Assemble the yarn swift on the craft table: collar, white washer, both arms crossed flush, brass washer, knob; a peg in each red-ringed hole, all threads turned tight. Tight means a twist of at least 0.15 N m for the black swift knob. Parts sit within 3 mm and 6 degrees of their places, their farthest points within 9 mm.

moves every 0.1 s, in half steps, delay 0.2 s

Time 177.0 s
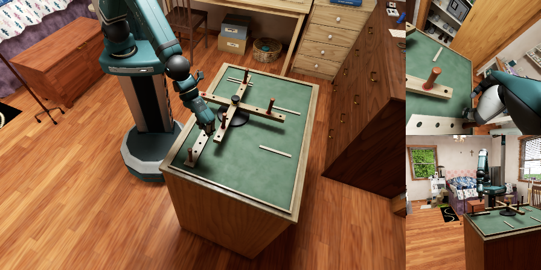C552 R496654376499600499564500423015t515525624i516568625m506543574e431549453

R455546460498510501500
R476550479
R489548492
R495540496500502500500
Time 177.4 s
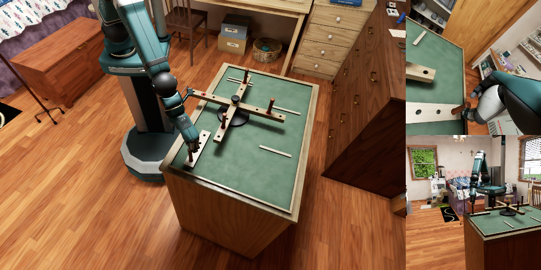C552 R484663366499600499556500417015t515525624i516568625m506543574e429553446

R497524499
hold
hold
hold
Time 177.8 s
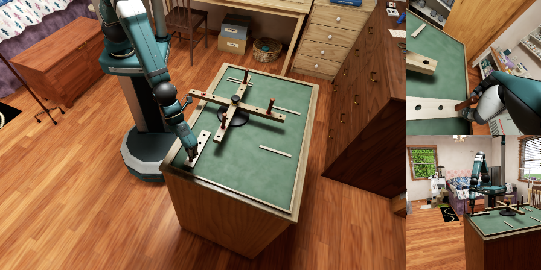C552 R484669365499600499555500417015t515525624i516568625m506543574e431556442

R500502500
R503506501t500503500i500496500
hold
hold
Rt500503500i500496500
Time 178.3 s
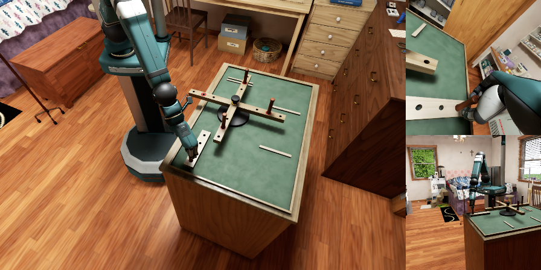C552 R484670365499600499556500417013t515526624i516567625m506543574e431557441

hold
Ri500496500
Rt500503500i500496500
Ri500496500
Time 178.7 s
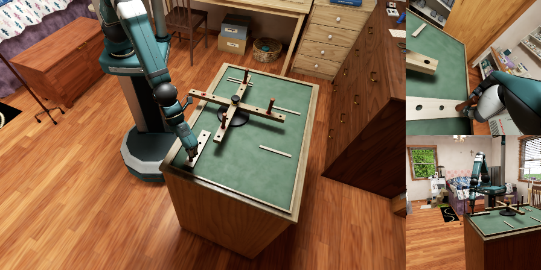C552 R484670365499600499556500417008t516530624i516562625m506543574e431557441

hold
Rt500503499i501495498
Rt500509497i501490496m500500497
Rt501514496i502486495
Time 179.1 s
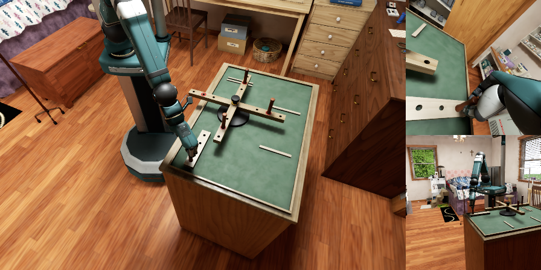C552 R484670365499600499556500417006t516531624i516559625m506543574e431557441

R498498501m500500497
R498484501t502514496m500500497
R499468503500498500500t502514496m500500497
R502456521500496500500m500500497
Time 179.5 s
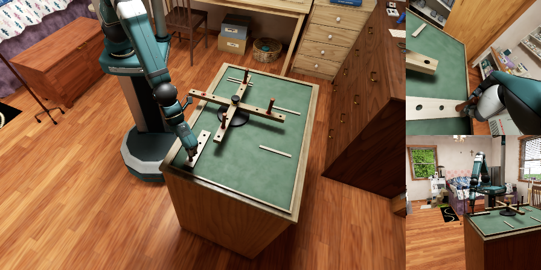C552 R484670365499600499555500417004t515532624i516558625m506543571e431557441

R505454545500494500500
R509454574500490500500m500500497
R514458596500486500500
R517464611500484500500
